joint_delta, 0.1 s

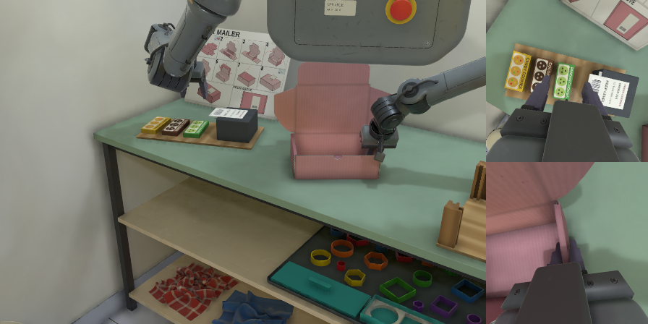R joints 49 31 -103 96 -16 -57 107, 441 -70 34, 54 10 -84, 18 -98 0, 14. L joints 22 32 12 67 -59 -50 41, 592 508 145, 47 -1 -88, -2 -100 0, 64. Torso joints 558. Base. Camera -965 20 686, 88 19 -44, 20 -98 -2

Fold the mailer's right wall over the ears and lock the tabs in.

R497492485481523510492495 L500501502501497499502500 B500500500
